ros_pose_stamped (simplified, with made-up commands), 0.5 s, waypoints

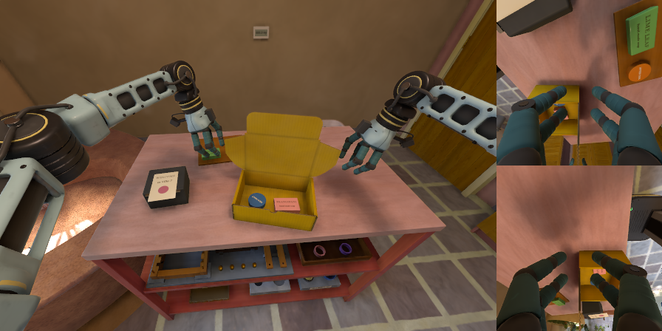R 604 -205 153, 0 31 -95, -100 0 0, 34, tips 19 -25 131, 19 25 131, -19 25 131, -19 -25 131. L 605 205 153, 0 -32 -95, 100 0 0, 34, tips 18 25 131, 19 -25 131, -19 -26 131, -19 25 131. Base. Head 10 41. Camera 138 14 510, 74 13 -66, 17 -99 0
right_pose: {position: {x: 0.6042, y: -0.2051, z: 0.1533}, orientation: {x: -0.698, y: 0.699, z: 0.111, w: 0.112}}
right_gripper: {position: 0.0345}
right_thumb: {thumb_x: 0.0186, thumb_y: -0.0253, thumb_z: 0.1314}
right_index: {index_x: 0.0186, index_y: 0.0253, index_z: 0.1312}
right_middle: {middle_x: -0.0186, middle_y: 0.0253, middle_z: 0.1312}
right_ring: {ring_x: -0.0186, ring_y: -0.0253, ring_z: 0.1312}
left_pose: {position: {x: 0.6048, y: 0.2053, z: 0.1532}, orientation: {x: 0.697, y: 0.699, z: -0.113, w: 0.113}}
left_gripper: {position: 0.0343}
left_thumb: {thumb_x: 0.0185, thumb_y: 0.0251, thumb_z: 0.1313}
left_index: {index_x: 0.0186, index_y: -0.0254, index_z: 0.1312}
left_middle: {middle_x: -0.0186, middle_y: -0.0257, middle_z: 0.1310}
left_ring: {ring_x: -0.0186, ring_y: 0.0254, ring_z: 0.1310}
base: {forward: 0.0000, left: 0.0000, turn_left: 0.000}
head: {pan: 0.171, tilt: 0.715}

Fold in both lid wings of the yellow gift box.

right_pose: {position: {x: 0.6041, y: -0.1564, z: 0.1533}, orientation: {x: -0.698, y: 0.699, z: 0.112, w: 0.112}}
right_gripper: {position: 0.0138}
right_thumb: {thumb_x: 0.0186, thumb_y: -0.0133, thumb_z: 0.1314}
right_index: {index_x: 0.0186, index_y: 0.0156, index_z: 0.1312}
right_middle: {middle_x: -0.0186, middle_y: 0.0156, middle_z: 0.1312}
right_ring: {ring_x: -0.0186, ring_y: -0.0156, ring_z: 0.1312}
left_pose: {position: {x: 0.6055, y: 0.1551, z: 0.1540}, orientation: {x: 0.697, y: 0.699, z: -0.113, w: 0.113}}
left_gripper: {position: 0.0145}
left_thumb: {thumb_x: 0.0185, thumb_y: 0.0134, thumb_z: 0.1313}
left_index: {index_x: 0.0186, index_y: -0.0157, index_z: 0.1312}
left_middle: {middle_x: -0.0186, middle_y: -0.0161, middle_z: 0.1310}
left_ring: {ring_x: -0.0186, ring_y: 0.0168, ring_z: 0.1310}
base: {forward: 0.0001, left: 0.0001, turn_left: 0.000}
